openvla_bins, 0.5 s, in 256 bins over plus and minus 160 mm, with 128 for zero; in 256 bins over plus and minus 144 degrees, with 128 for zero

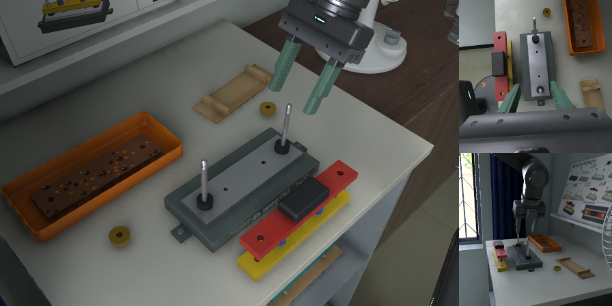R 90 -82 660, -36 83 43, -68 -55 49, 54. Camera 576, 3 -69 -73

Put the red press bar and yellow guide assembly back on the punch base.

134 203 93 142 139 118 126
